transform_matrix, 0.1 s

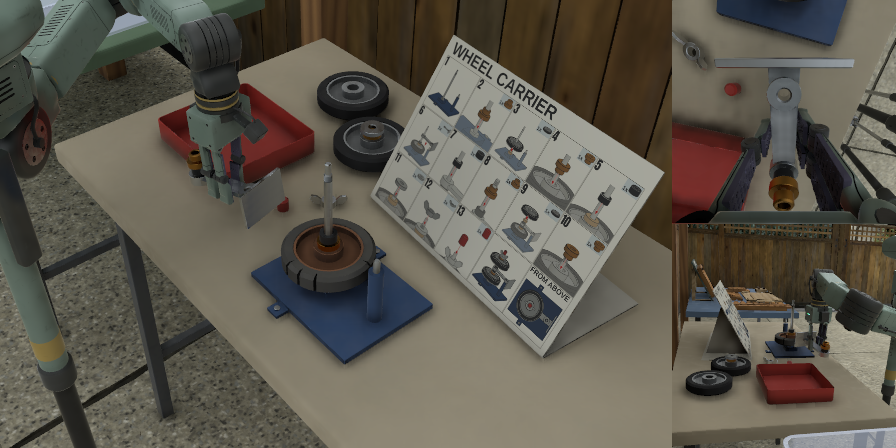R 422 -252 89, 0 -3 -100, -99 11 0, 27. Base. Camera -391 -926 915, 65 38 -66, 51 -86 0
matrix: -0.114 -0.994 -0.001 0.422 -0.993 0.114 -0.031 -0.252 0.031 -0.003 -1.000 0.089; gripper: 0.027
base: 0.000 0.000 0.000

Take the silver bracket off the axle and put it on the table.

matrix: -0.102 -0.995 -0.004 0.424 -0.994 0.103 -0.038 -0.239 0.038 0.000 -0.999 0.047; gripper: 0.000
